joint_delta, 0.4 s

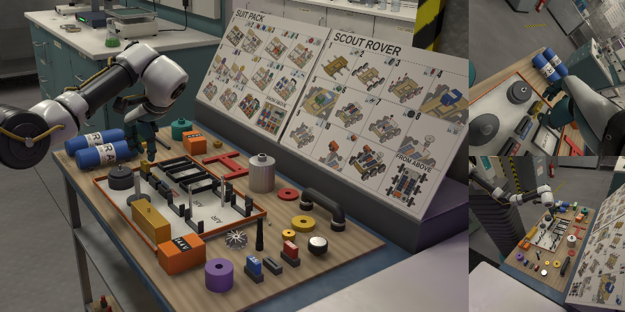R joints 36 3 72 39 -95 -76, 561 -155 66, 10 0 -100, 17 99 1, 35, tips 15 22 125, 23 72 126, 6 72 126, -10 40 66, -21 39 59. Torso joints 445. Base. Camera -161 -941 535, 73 54 -42, 59 -81 0

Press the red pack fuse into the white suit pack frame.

R470549601528492619488t500506500i501493500m500495500r500500500l501500501 B500500500
